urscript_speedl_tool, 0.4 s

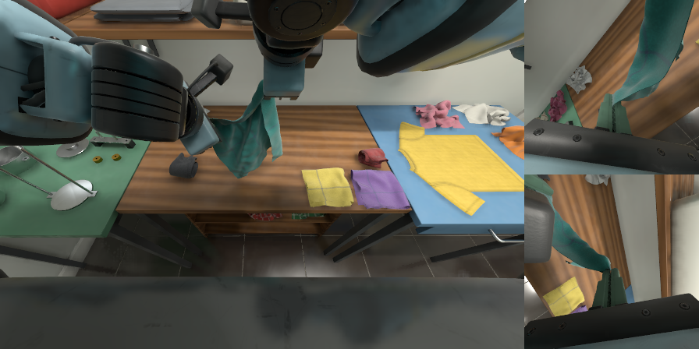R 26 152 322, 1 70 71, 1 -71 70, 2. L -117 240 304, -1 70 72, 50 62 -60, 2. Base. Head 0 54. Camera 1272, 0 81 58, 100 0 0

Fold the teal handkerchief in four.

speedl(in_tool([-0.039, -0.058, 0.001, 0.11, 0.00, 0.00]), a=5) # right
rq_move(255) # right
speedl(in_tool([-0.004, -0.023, -0.049, -0.12, -0.04, 0.55]), a=5) # left
rq_move(255) # left
set_base([0.000, 0.000, 0.000])
set_head([0.00, 0.00])
